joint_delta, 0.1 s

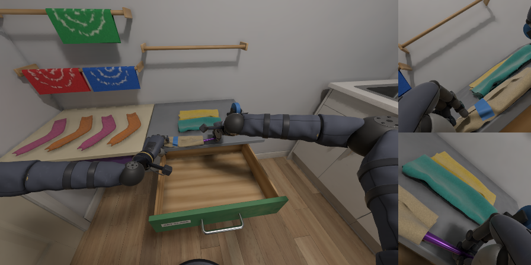R joints 97 33 -105 101 50 -60 76, 618 -87 821, 12 2 -99, 99 12 12, 0, tips 14 45 123, 24 50 125, 6 51 124, -10 43 56, -22 42 51. L joints 85 54 -111 126 -12 -62 107, 569 149 824, 62 -15 -77, -76 10 -64, 18, tips 15 -24 124, 15 -70 126, 6 -43 74, -10 -40 66, -21 -39 60. Torso joints 533. Base. Head 0 39. Camera 136 0 1256, 78 0 -63, 0 -100 0

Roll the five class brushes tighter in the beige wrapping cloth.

R500500500499500500500500t503515493i497492496m500494497r500499500l500500500 L497499500496497502502501t500500500i500500500m499500500r500500500l500500500 B500500500
